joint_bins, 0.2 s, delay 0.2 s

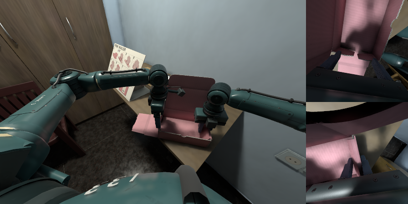R joints 84 34 -90 104 82 -92 66, 439 -129 29, 1 -8 -100, 7 -99 8, 25. L joints 84 32 -82 106 88 -91 -13, 423 78 74, 0 -8 -100, -100 -6 0, 93. Torso joints 368. Base. Camera 108 24 439, 73 21 -65, 28 -96 0

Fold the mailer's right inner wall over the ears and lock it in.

126 135 132 130 131 135 123 26 128 128 128 128 128 128 128 220 128 128 128 128
